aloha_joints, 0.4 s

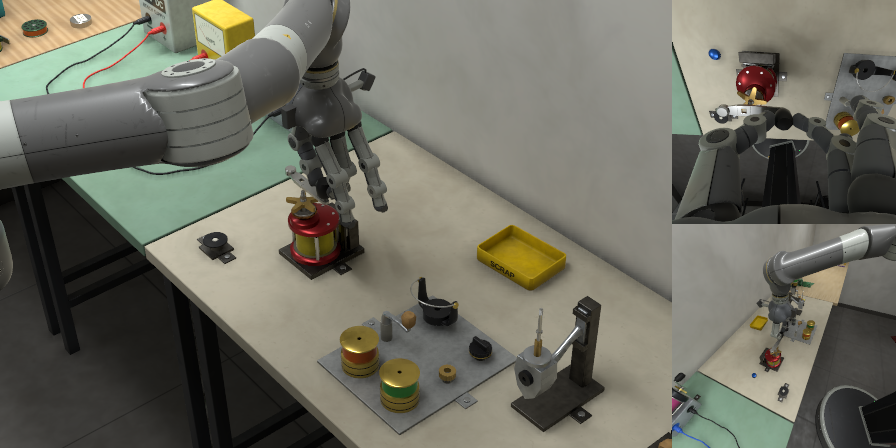R joints 66 80 78 89 129 -94 -21, 626 -236 193, 0 0 -100, -34 -94 0, 21, tips 0 -23 176, 30 95 176, 0 21 178, -30 94 176. Torso joints 897. Camera -539 -1030 1159, 67 45 -60, 53 -85 -4
[1.154, 1.397, 1.363, 1.547, 2.243, -1.638, -0.373, 0.14, 0.000, -0.023, 0.176, 0.030, 0.095, 0.176, 0.000, 0.021, 0.178, -0.030, 0.094, 0.176, 0.897]

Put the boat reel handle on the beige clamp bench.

[1.176, 1.377, 1.363, 1.573, 2.257, -1.632, -0.346, 0.04, 0.000, -0.012, 0.172, 0.030, 0.095, 0.176, 0.000, 0.004, 0.171, -0.030, 0.094, 0.176, 0.897]
